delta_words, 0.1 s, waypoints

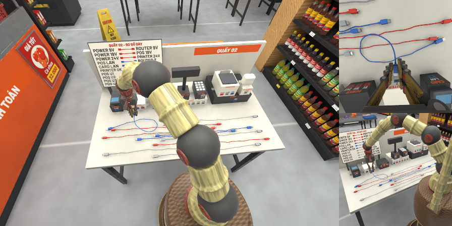R -240 834 586, 1 100 0, -100 1 0, 14. Base. Camera 1734, 0 82 58, 100 0 0

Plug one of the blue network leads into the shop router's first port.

R left 35 down 43 away 21 ccw 6 tipleft 1 close 14 B501500500
